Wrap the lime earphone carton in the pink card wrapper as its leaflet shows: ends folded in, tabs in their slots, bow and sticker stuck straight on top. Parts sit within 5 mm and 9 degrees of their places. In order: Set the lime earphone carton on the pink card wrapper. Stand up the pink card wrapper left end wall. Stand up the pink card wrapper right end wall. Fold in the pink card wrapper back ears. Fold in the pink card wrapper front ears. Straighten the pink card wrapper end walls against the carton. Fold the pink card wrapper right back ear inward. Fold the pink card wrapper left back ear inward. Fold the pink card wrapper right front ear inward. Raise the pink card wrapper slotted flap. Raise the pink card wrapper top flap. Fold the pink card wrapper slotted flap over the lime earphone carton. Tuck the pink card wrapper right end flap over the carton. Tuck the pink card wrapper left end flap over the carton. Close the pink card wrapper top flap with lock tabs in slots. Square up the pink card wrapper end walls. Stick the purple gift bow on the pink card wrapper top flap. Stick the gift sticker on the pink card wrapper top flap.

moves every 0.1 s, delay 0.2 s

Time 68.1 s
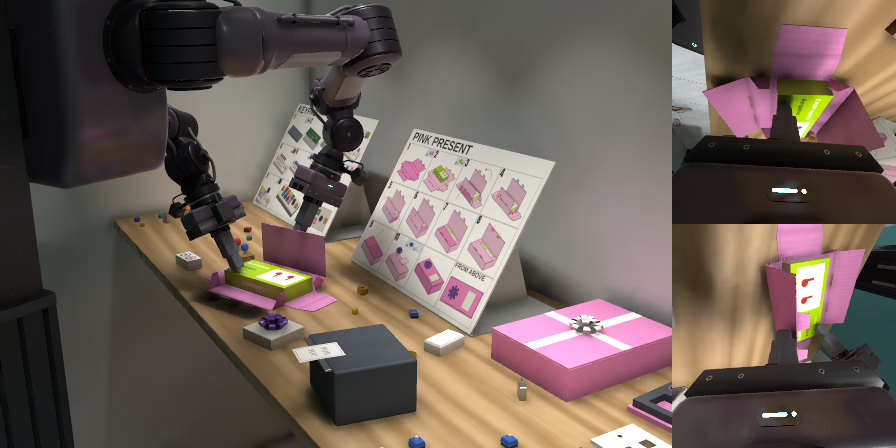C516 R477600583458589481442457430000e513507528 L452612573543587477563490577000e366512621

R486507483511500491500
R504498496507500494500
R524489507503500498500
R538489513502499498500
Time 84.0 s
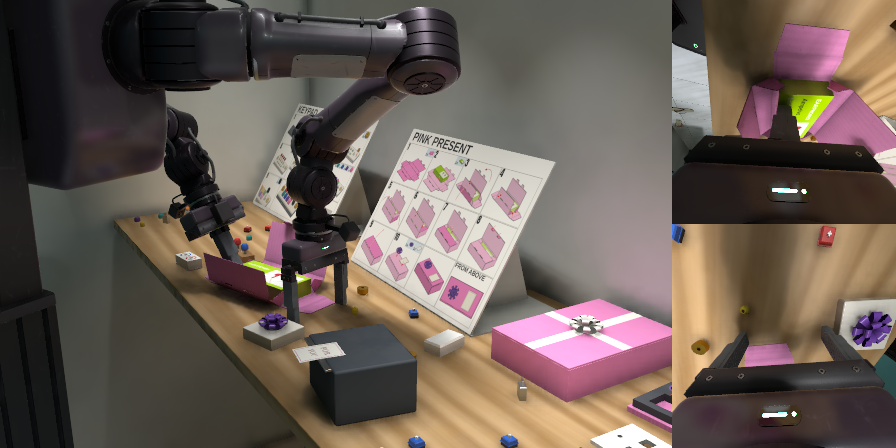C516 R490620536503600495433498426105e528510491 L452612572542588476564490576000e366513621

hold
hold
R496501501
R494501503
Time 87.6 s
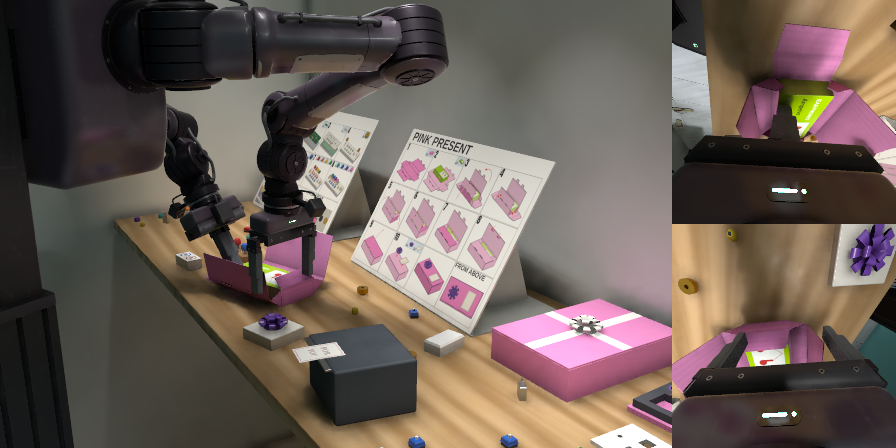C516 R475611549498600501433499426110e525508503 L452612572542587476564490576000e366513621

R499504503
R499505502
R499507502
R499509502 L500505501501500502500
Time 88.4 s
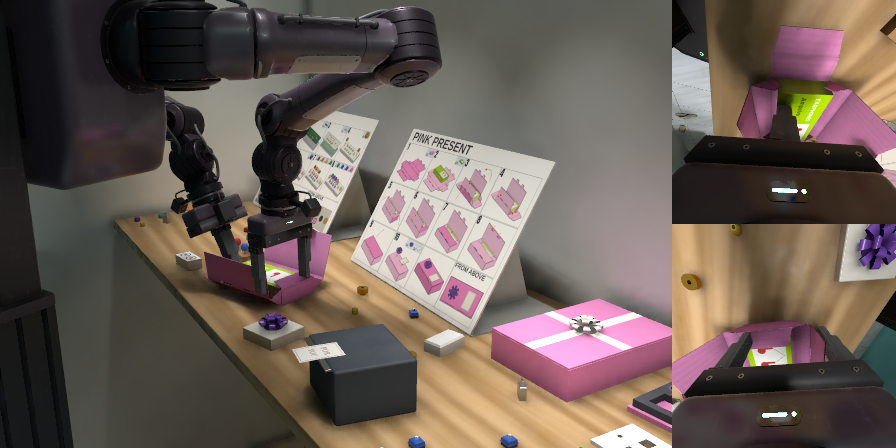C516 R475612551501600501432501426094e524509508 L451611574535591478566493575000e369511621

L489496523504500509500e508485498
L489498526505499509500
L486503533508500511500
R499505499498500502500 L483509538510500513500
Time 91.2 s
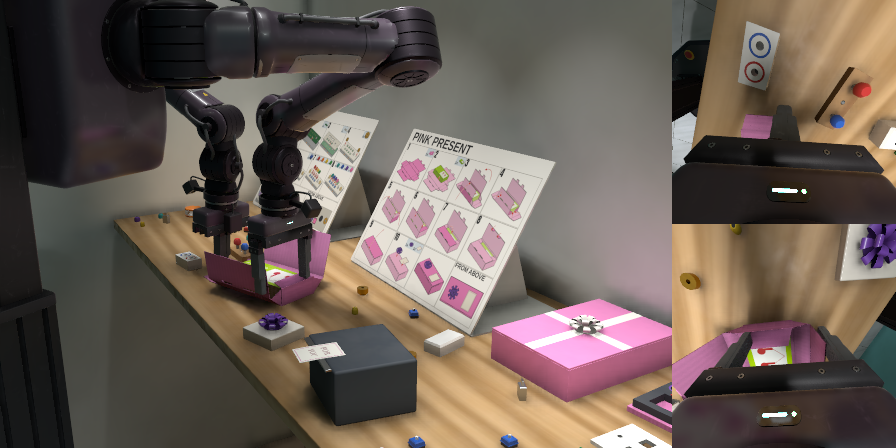C516 R475612552501600501432501426095e523509508 L439620599495600504565500576000e389506616

L505493495496500495500
L505492494494500494500
L506491493493500493500
L507492493493500493500
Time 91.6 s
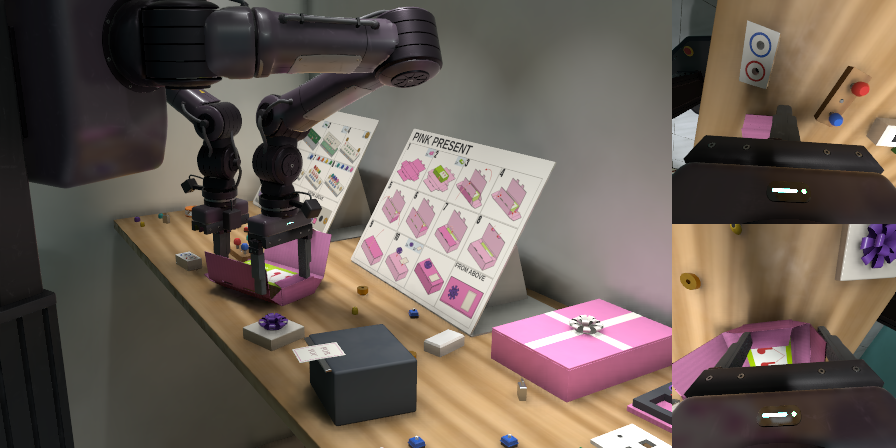C516 R475612552501600501432501426095e523509508 L440619599498600501565500576000e386505617

L506494494495500494500
L498497501
L492500507500500500500
L492508508502501502500
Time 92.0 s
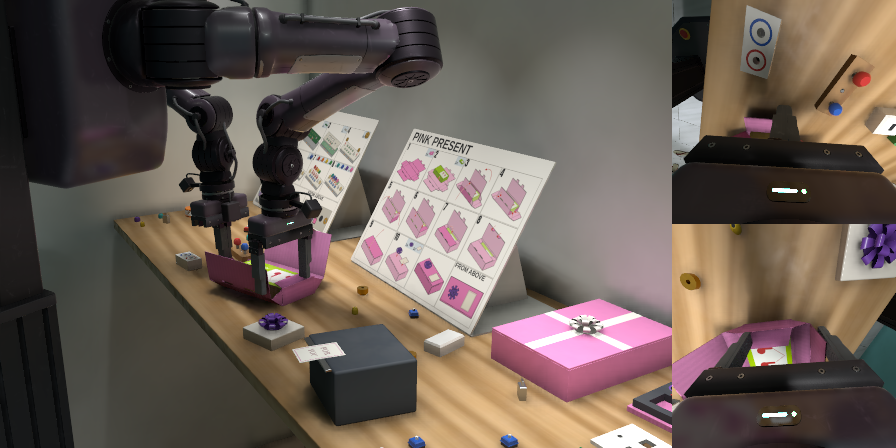C516 R475612552500600501432501426095e524509508 L442616597507600494565500576000e380504619

L495514504502500502500
L501510498
L505502494499500499500e506501499
L505497494497500497500
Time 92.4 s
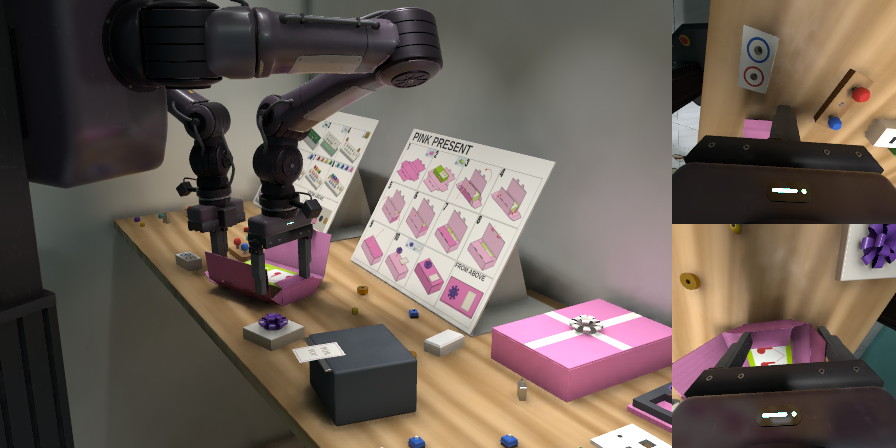C516 R475612552500600501432501426095e524509508 L439620599504600496565500576000e379506619

L504494494495500494500
L505493494494500493500
L506492494494500493500
L508489492495500495500
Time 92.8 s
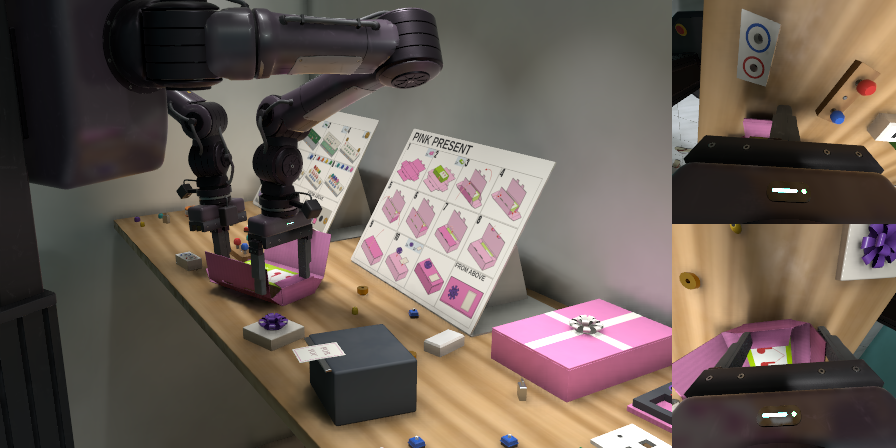C516 R474612552500600501432501426095e524509508 L441619597511599491565500576000e377506619

L509486490
L511485489500500500500
L512487488502500503500
L515491487504500505500
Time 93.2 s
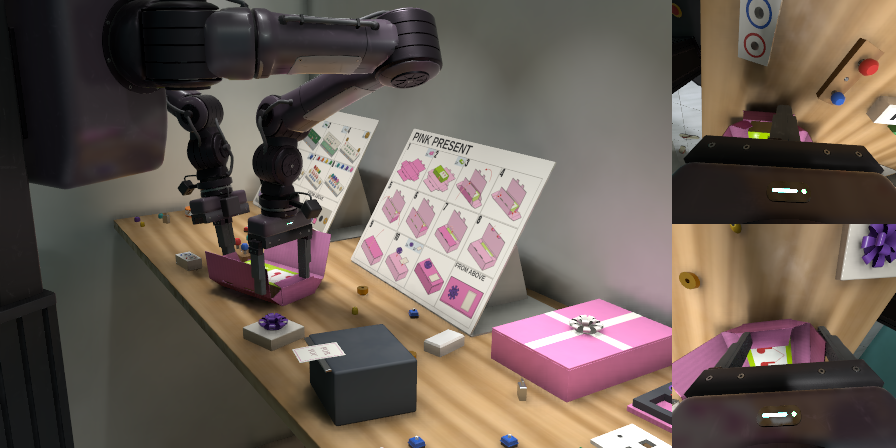C516 R474612552500600501432501426095e524509508 L445614594516598486565500576000e373505620

L515495487505500507500e536494488
L514498489504500508500
L511501491504501508500
L508503494504501508500
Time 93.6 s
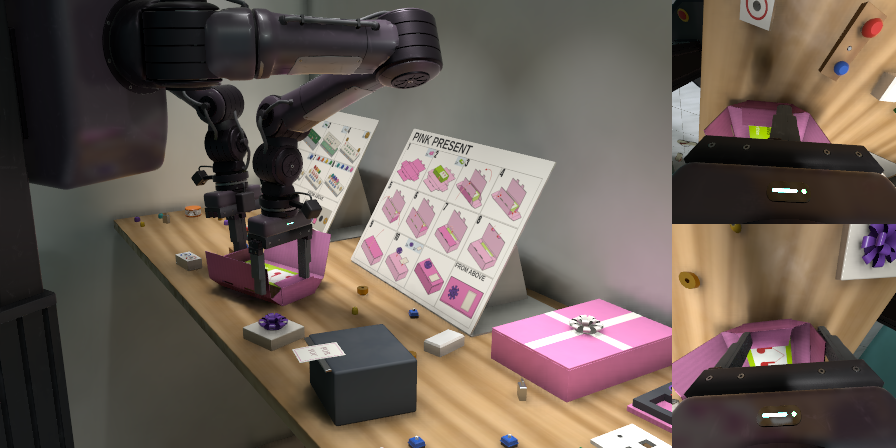C516 R474612552500600501432501426095e524510508 L452610589507599491565502576000e385503617

L505503496503500506500
L503502498501500504500
L501502499
L501503499499500501500
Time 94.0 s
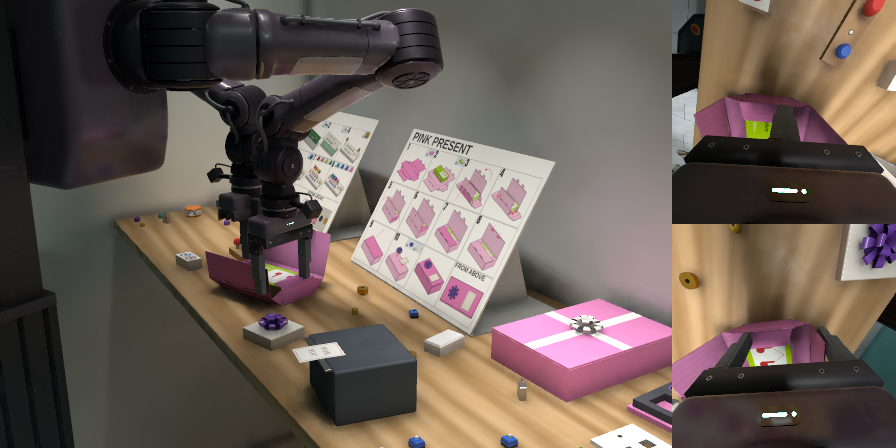C516 R475612552500600501433501426095e524510508 L455611587496600495565506576000e397503611

L500503499
L500503499
L500504499499500500500
hold
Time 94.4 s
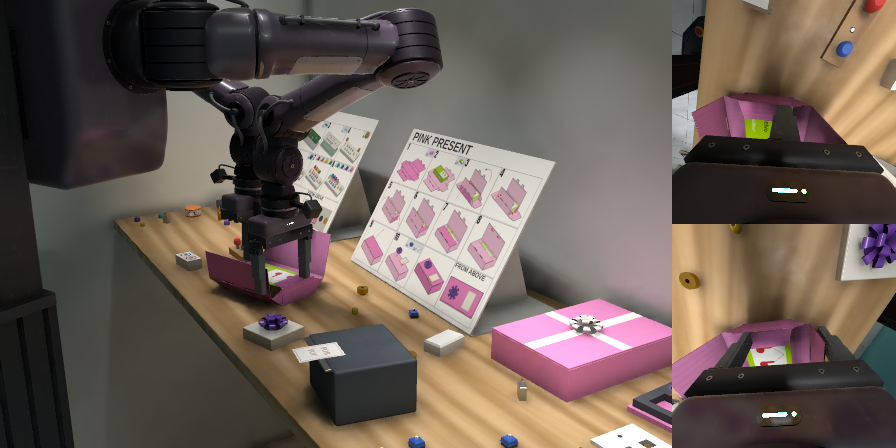C516 R475612552500600501432501426095e524510508 L456612587495600494565508575000e399504610

L500504499
hold
hold
R500505498498498501496
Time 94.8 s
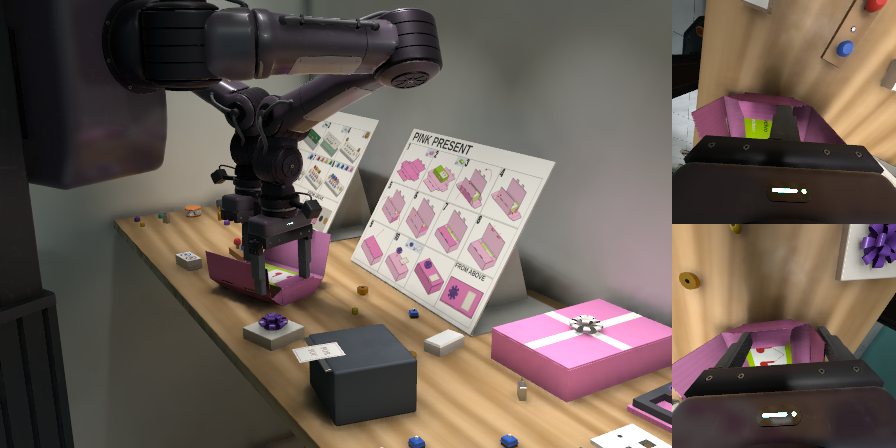C516 R475612552500600501432501426095e523510508 L456612587494600494565509575000e400504610

R501506499499498501491
R502506500499498502500
R502505500498499502488
R501505499496499504500
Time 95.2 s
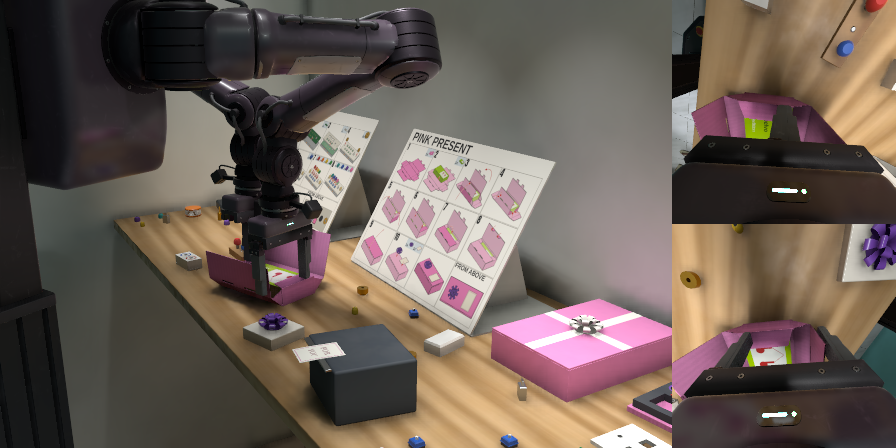C516 R475613552501600502433502425088e523510508 L456612587494600494565508575000e400504610

R500504499495499505494
R501504499494500505500
R500504498494500505495
R501504499495500505500
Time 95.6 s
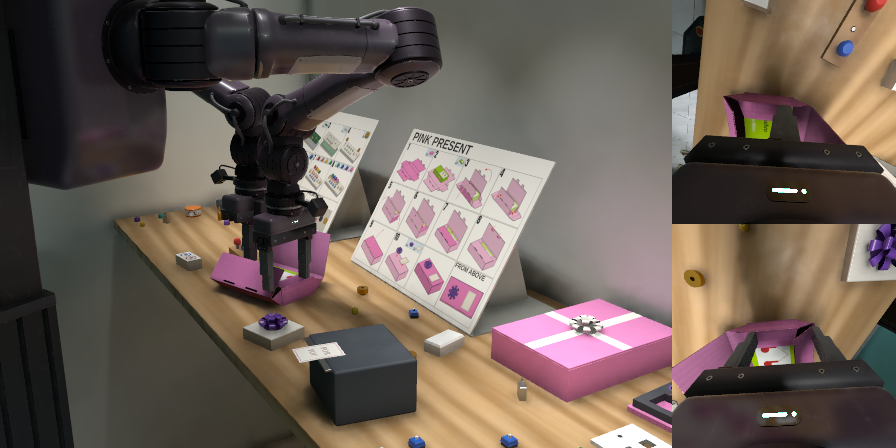C516 R476612553498600498434498425078e523509508 L456612587494600494565508575000e400504610

R500505499495499505495e499499504
R501505499496500505500
R500505499496500504496
R501505499496500504500
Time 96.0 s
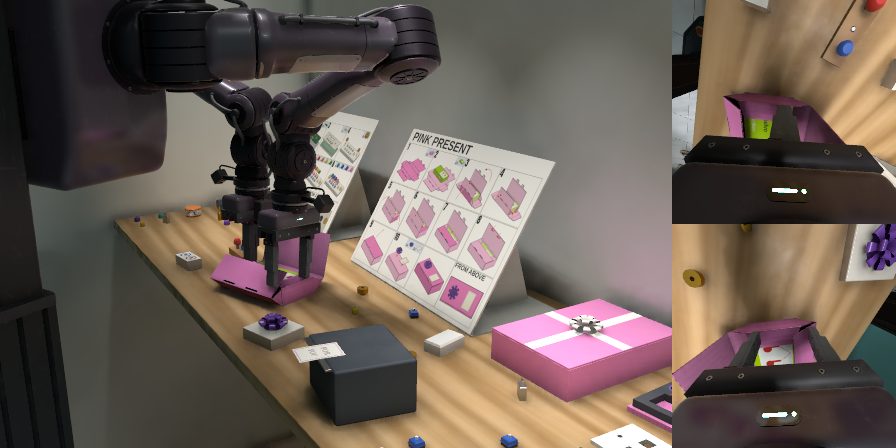C516 R477612554494600493434491425069e523508509 L456612587494600494565508575000e400504610

R501506499496499504495
R501506499
R500506499497500503496
R501507499
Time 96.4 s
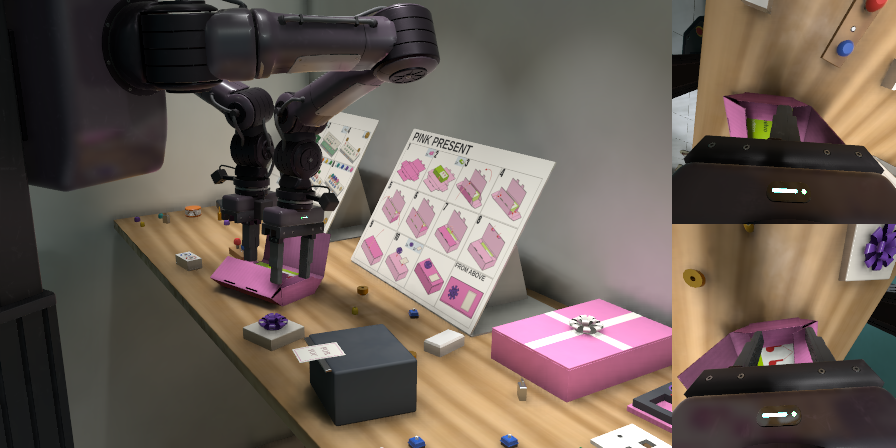C516 R477611555491599490435486425060e523508510 L456612587494600494565508575000e400504610

R501507499499500502496
R501507499500500500500
R500507498501500499497
R501508499502500498500
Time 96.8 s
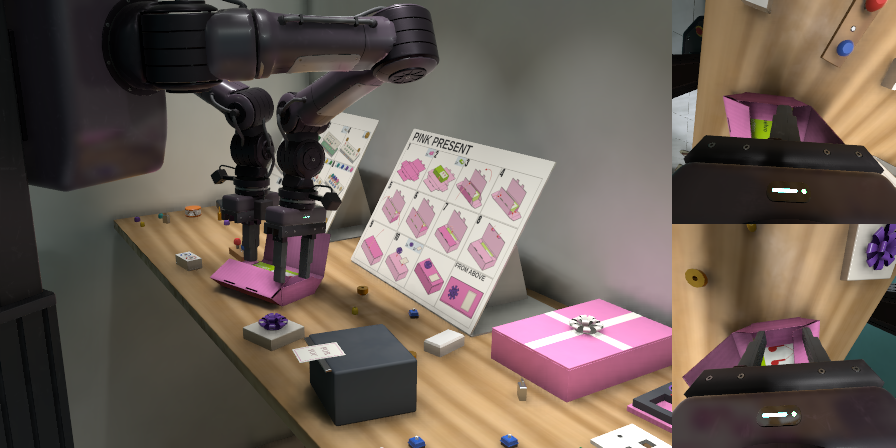C516 R478611556490599489435485426052e523508510 L456612587494600494565508575000e400504610

R500508499503500498500
R501507499504500497500
R501506499505500496500
hold
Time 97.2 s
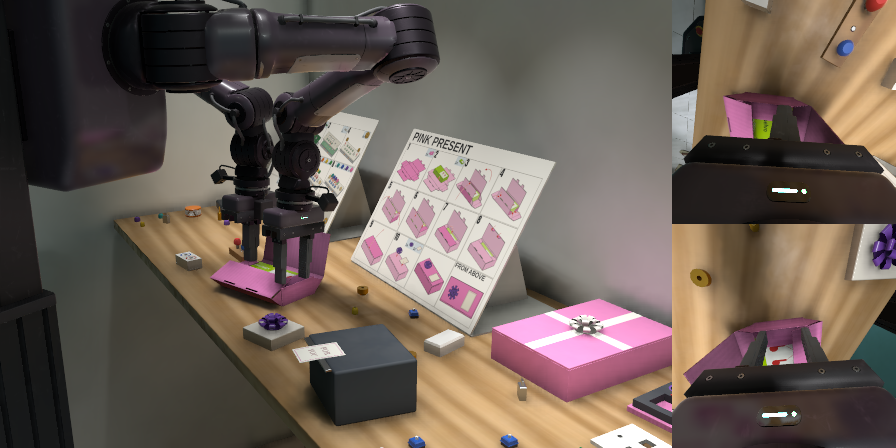C516 R478612556494600494434491425049e523508510 L456612587494600494565508575000e400504610

R500507498502500498500
hold
hold
R500507498500500500504
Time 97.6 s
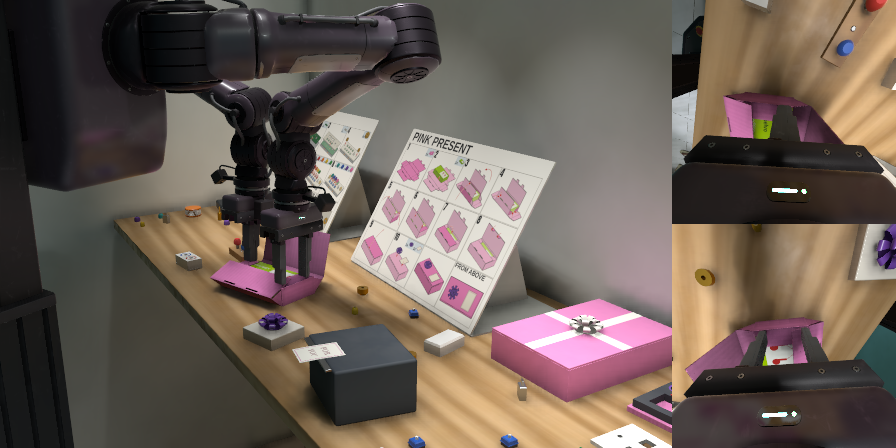C516 R478611556497600497434496425049e523508509 L456612587494600494565508575000e400504610

R500507497497500503500 L499504500
R500506496494500506509
R500505496496500504500
R501505497499500500507
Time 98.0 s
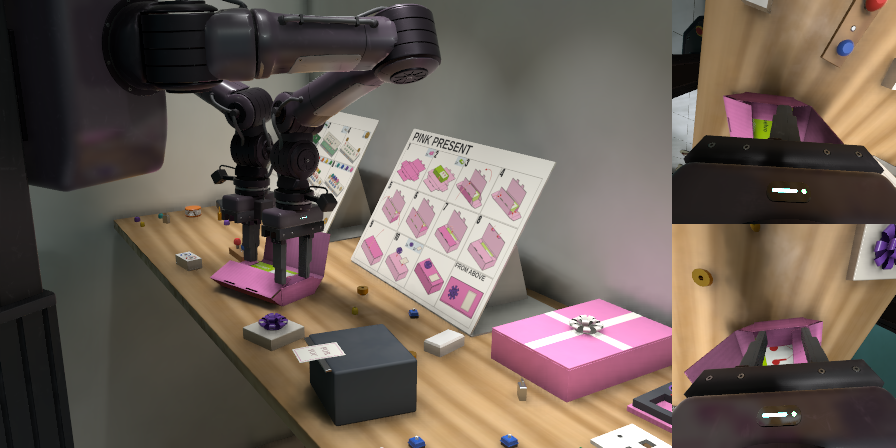C516 R478612556494600493434491425050e523508509 L456612587494600494565508575000e400504610

R500506496
R499506496501500500506 L498504500
R498506496501500500500
R499506496501500499505
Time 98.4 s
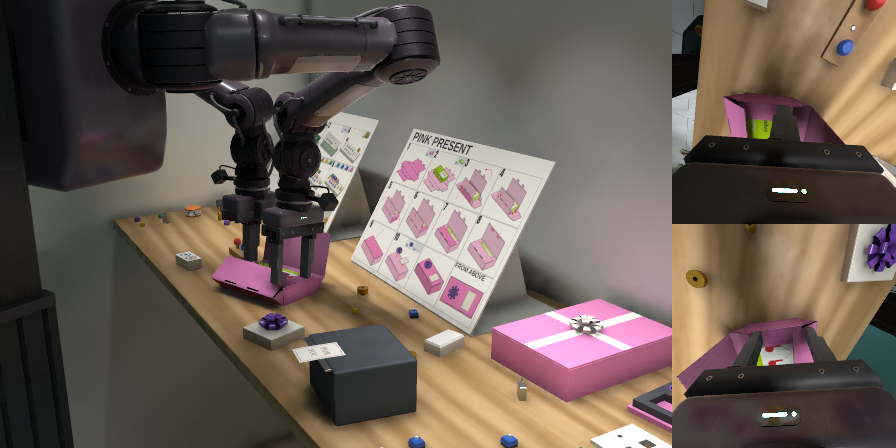C516 R477611555493599491435489425068e523508510 L456612587495600494565508575000e400504610

R498506495
R498506496500501499506
R497506495501501499500
R498506496501500499505
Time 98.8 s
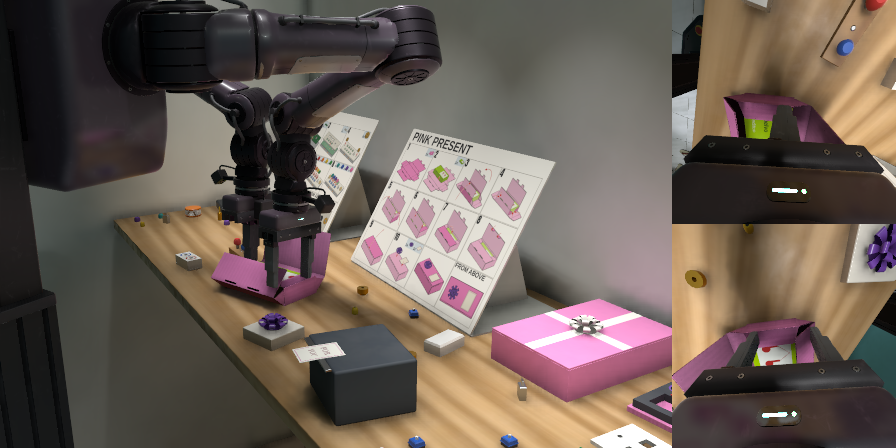C516 R477612554495600495435492425078e523509508 L456612587495600494565508575000e399504610

R498506495501500499500
R498506496502500499505
R498507495502500498500
R498507495503500497504
